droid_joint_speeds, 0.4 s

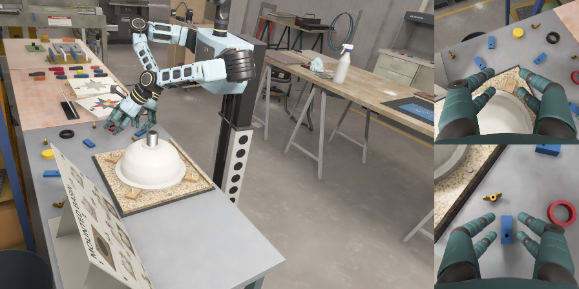R joints 97 21 -128 122 -146 49 0, 404 14 42, 43 35 -83, 63 -77 0, 35, tips 19 -26 131, 19 26 131, -19 26 131, -19 -26 131. L joints -52 121 40 116 -109 37 -42, 556 237 176, 59 -18 -79, -30 -95 0, 38, tips 18 27 131, 19 -27 131, -19 -27 131, -19 27 130. Torso joints 773. Base. Camera 701 1255 712, -43 -75 -50, -90 43 13

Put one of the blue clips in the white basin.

[-0.08, -0.01, -0.02, -0.06, -0.08, 0.00, 0.02, 0.68, 0.000, 0.000, 0.000, 0.000, 0.000, 0.000, 0.000, 0.000, 0.000, 0.000, 0.000, 0.000, 0.00, 0.00, 0.00, 0.00, 0.00, 0.00, 0.00, 0.66, 0.000, 0.000, 0.000, 0.000, 0.000, 0.000, 0.000, 0.000, 0.000, 0.000, 0.000, 0.000, 0.000, 0.000, 0.000, 0.000]
